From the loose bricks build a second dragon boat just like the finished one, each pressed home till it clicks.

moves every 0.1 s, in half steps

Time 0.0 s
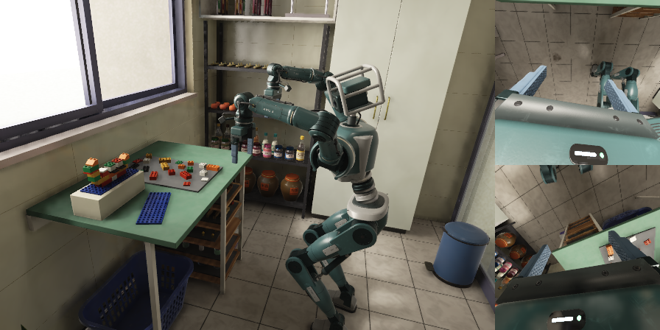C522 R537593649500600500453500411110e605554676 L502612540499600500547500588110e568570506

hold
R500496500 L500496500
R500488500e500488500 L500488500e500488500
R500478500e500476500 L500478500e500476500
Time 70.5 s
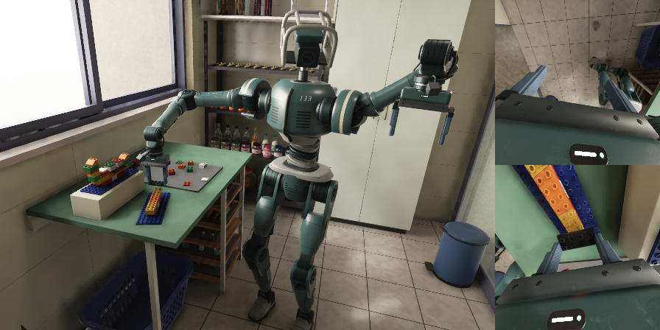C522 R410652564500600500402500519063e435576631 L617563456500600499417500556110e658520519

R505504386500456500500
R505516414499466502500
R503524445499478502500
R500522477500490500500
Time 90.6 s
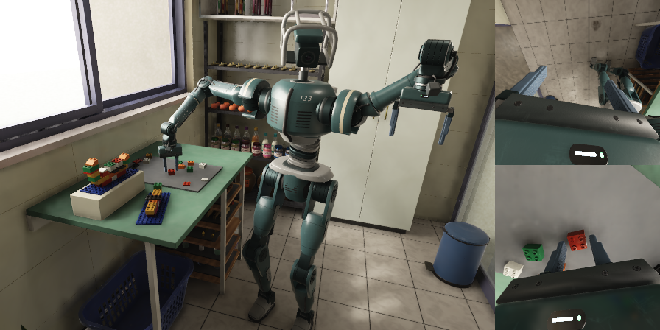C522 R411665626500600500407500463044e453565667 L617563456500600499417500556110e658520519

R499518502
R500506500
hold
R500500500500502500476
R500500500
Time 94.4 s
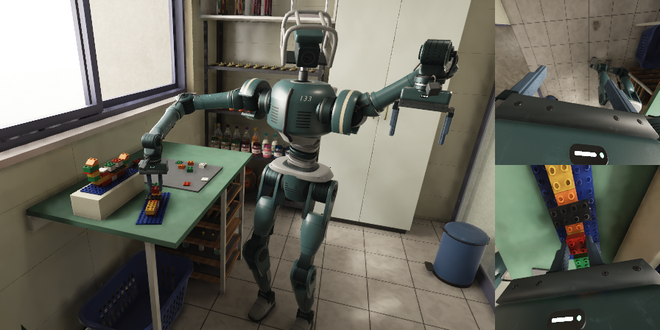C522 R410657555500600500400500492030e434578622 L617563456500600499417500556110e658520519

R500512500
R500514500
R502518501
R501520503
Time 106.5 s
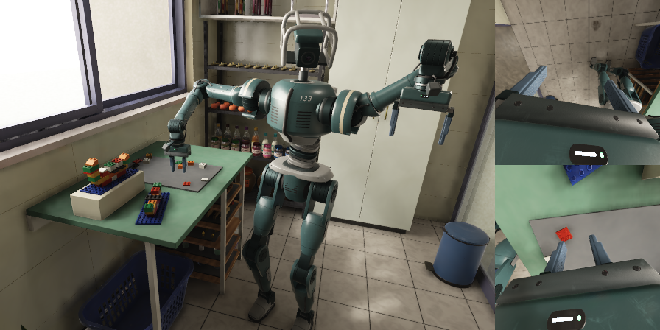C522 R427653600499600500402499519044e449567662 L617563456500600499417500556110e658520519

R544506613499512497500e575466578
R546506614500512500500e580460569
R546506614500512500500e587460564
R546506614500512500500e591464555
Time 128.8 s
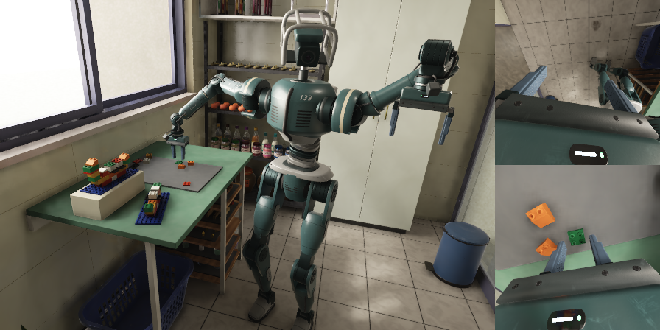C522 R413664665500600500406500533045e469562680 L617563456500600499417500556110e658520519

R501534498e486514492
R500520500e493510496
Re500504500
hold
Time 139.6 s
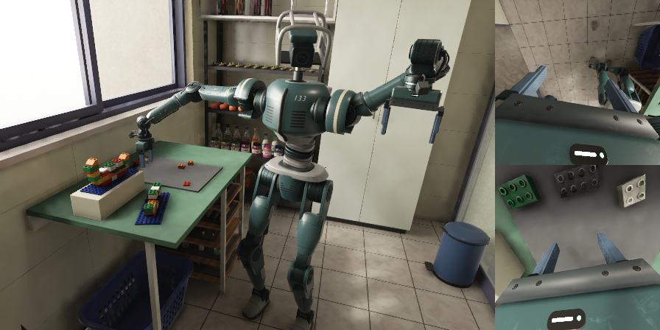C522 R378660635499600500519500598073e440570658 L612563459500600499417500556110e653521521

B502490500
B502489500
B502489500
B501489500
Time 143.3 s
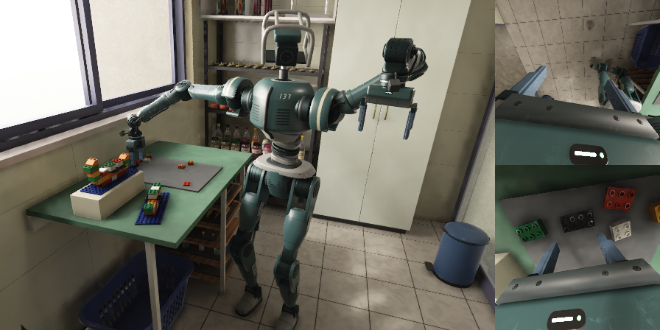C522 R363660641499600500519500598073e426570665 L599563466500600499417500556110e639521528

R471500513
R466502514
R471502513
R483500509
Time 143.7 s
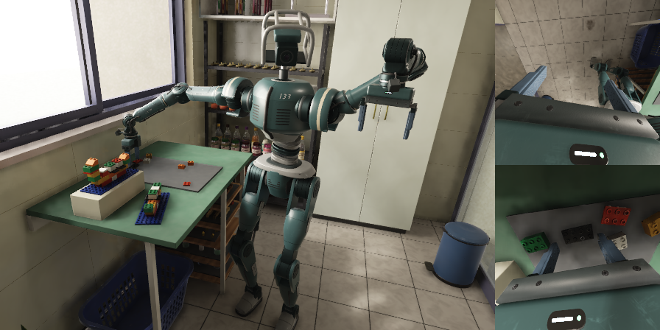C522 R357661644500600500519500598073e423573660 L599563466500600499417500556110e639521528

hold
R499500502500500500500
hold
R500500500
R500502500
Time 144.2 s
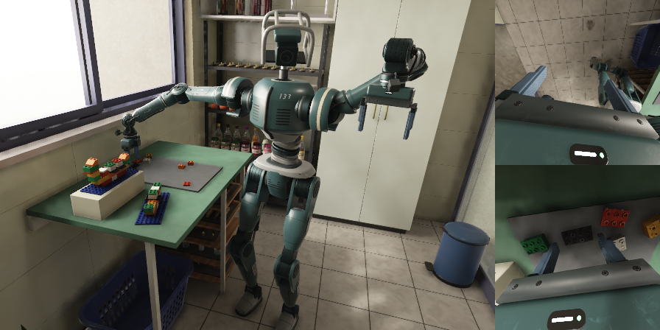C522 R357661644500600500519500598073e423573659 L599563466500600499417500556110e639521528

R500514500
R500530500
R500538500
R502534501
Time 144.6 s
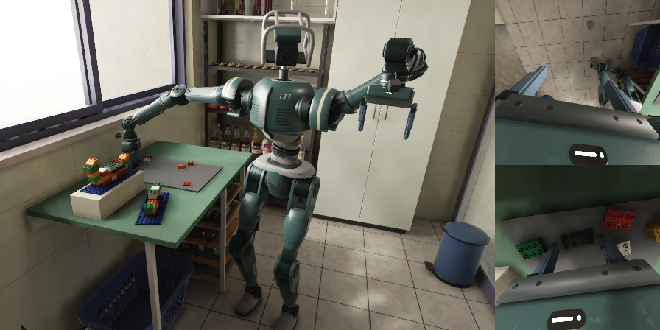C522 R357666644500600500519500598073e421575657 L599563466500600499417500556110e639521528

R500520500
hold
R500500500
R500500500500500500479
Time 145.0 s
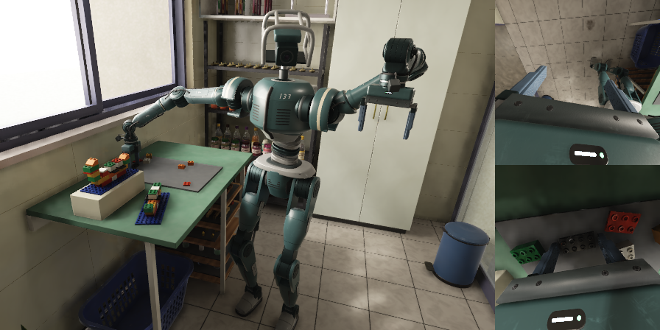C522 R357669644500600500519500598073e421577655 L599563466500600499417500556110e639521528

hold
R500502500
hold
hold
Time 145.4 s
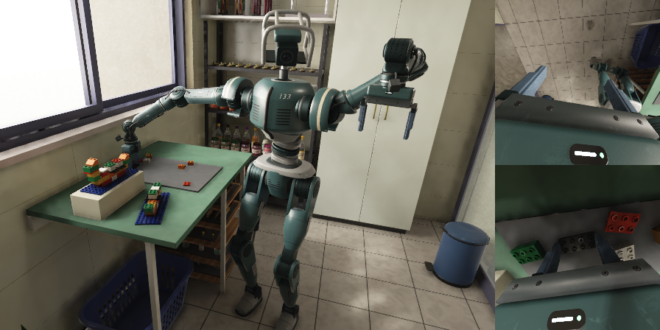C522 R357669644500600500519500598063e421577655 L599563466500600499417500556110e639521528

hold
R503472499
R510444495500496500500
R538438479500486500500
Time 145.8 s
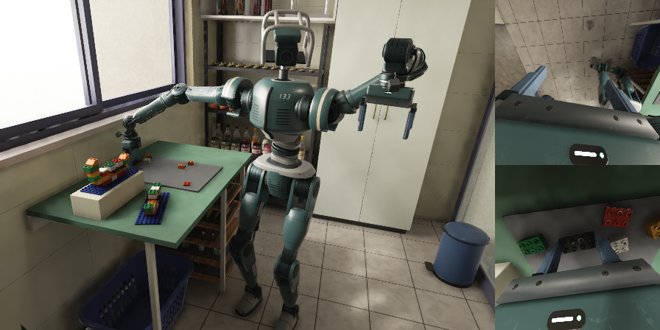C522 R358661643499600500517500599063e423574659 L598562466500600499417500556110e639521528

R570450461499474497500
R594464449499464497500
R605480442498458499500
R610488433498456499500
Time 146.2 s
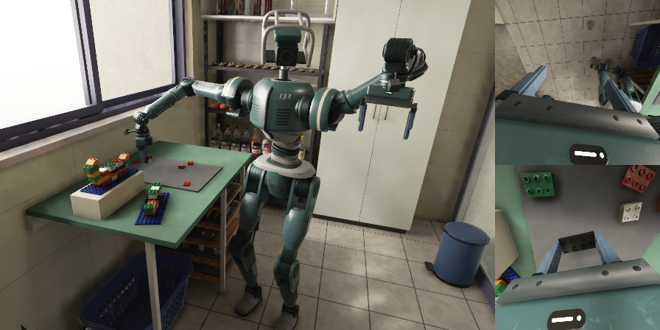C522 R378654633499600500490500599063e431566672 L599562466500600499417500556110e639521528

R607490424499454497500e519492523
R597490414499450497500
R586490405499448497500
R574490397499448497500
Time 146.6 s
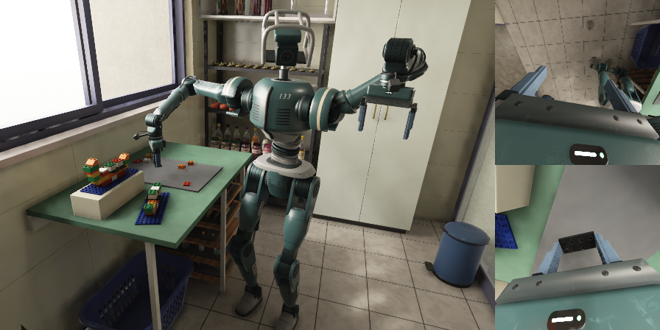C522 R396652617499600500459499591063e432565673 L599562466500600499417500556110e639520528

R561490387499448497500
R548490382498446499500
R536490379498448499500
R523488376498450499500
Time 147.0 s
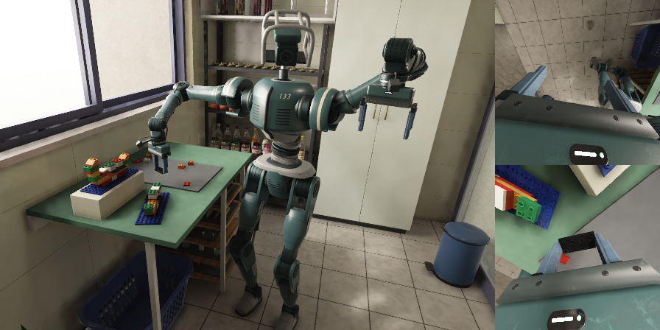C522 R407650592500600500427500569063e423571661 L599563466500600499417500556110e639520528

R514488373498450499500
R508490371500450500500
R508490371499450502500e471524382
R508488371499450502500e480514383
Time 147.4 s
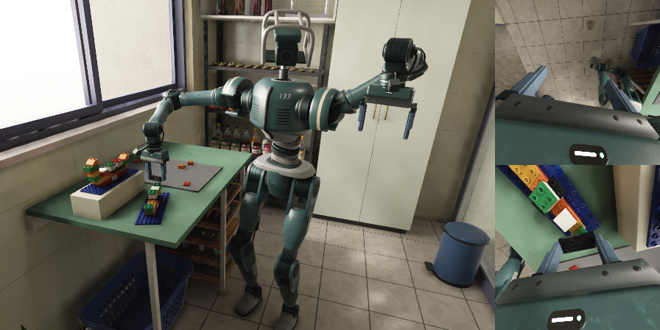C522 R409648565500600500407500538063e415578637 L598562466500600499417500556110e639520528

R508490374497450501500e490512382
R509498377498452499500
R509506377499452502500
R507524406499464502500
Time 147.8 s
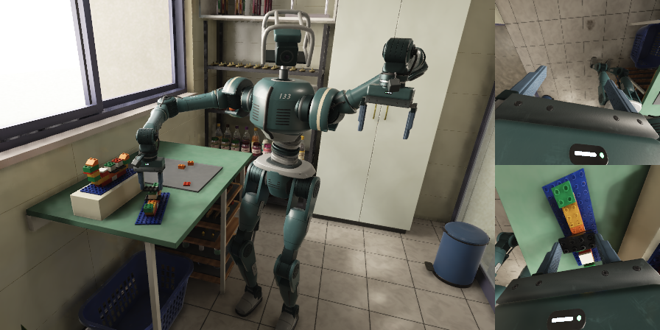C522 R412647535500600500400500498063e415581611 L599562466500600499417500556110e639520528

R504542447499480502500
R500540481498492499500
R499524495
hold
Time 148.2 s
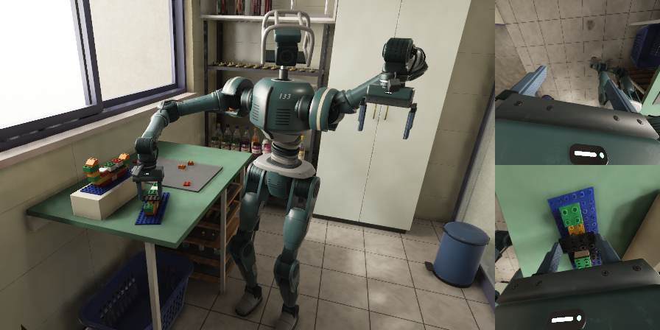C522 R412654530501600500400501492063e418584604 L598562466500600499417500556110e639520528

hold
hold
hold
R499508502500498500500
R499514502
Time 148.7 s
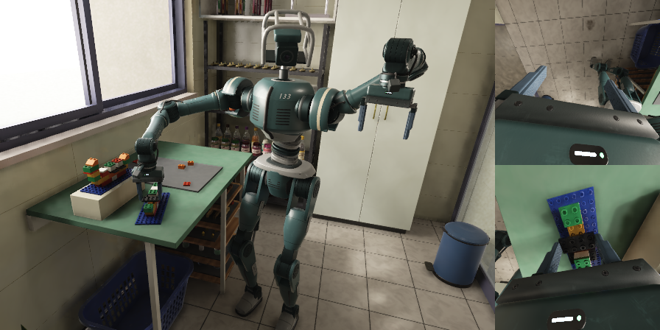C522 R412654531501600500400501492063e418585604 L599563466500600499417500556110e639520528

R499516502
R500516500
R500516500
R500514500
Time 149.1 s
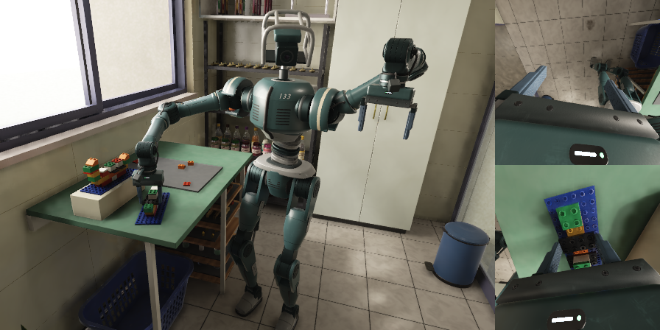C522 R411658531501600500400501492063e418586603 L599563466500600499417500556110e639521528

R500512500
R500514500
R502520501
R502524501
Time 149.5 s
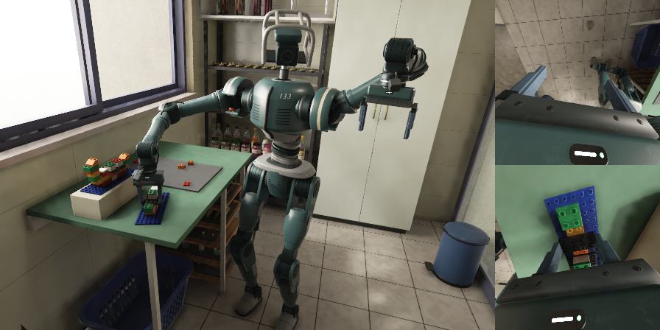C522 R411658531500600499400500492063e418586603 L599562466500600499417500556110e639520528

hold
R501526503
R501526503504500498500
hold
hold
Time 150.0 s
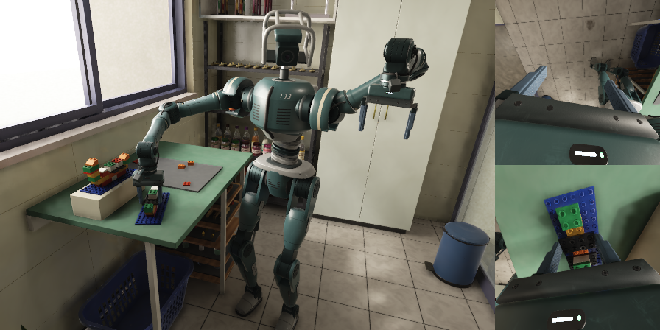C522 R411658531500600499400500492063e418586603 L599563466499600499417500556110e639521528

R501512503
R501500503503500499500
R500496500
hold
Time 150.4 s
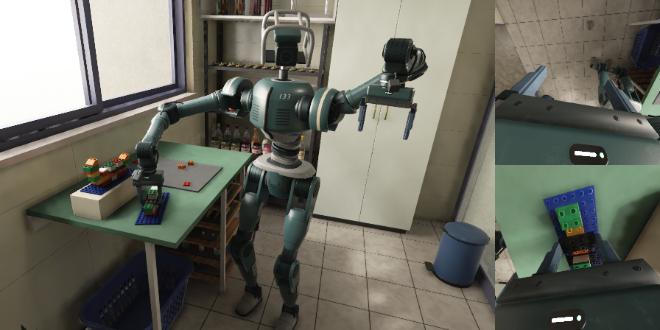C522 R411658531500600500400500492063e418586603 L598563465500600499417500556110e639521528

R501496498
hold
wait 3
R501502498
R501506498
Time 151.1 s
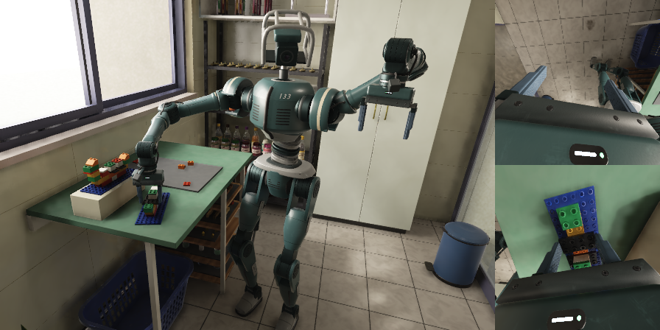C522 R411658530500600500400500492063e418586603 L599562466500600499417500556110e639520528

R500510500
R499512502
R501514503
R501518503
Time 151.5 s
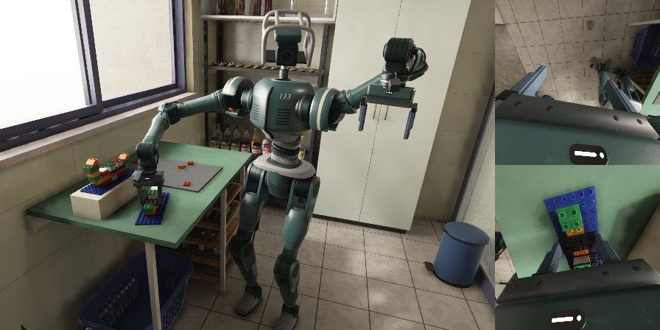C522 R412659530500600500400500492063e418587603 L599562466500600499417500556110e639520528

R501522503501500498500
R502518504
hold
hold
R501510503
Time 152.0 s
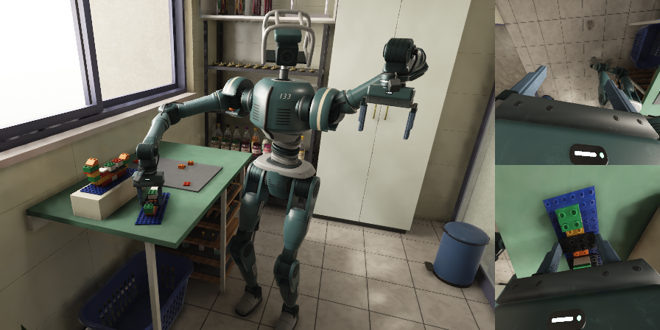C522 R412659530500600500400500492063e418587603 L599563466500600499417500556110e639520528

R501502503501500498511
R502500501
R500500500
hold
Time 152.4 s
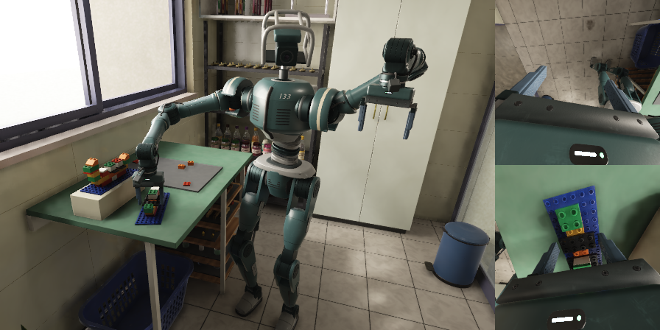C522 R412659530500600500400500492074e418587603 L599562466500600499417500556110e639521528

R501496503
R500478516
R495462535500500500494
R492466572500502500500
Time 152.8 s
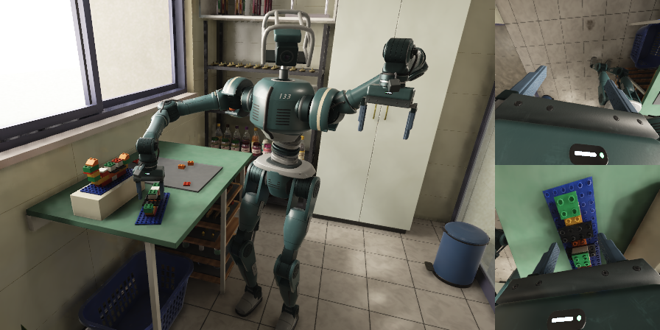C522 R411654536500600500400500492068e417585607 L599563465500600499417500556110e639520528

R490480606500502500490
R488494624
R490500625501502498495
R490504625501504498500
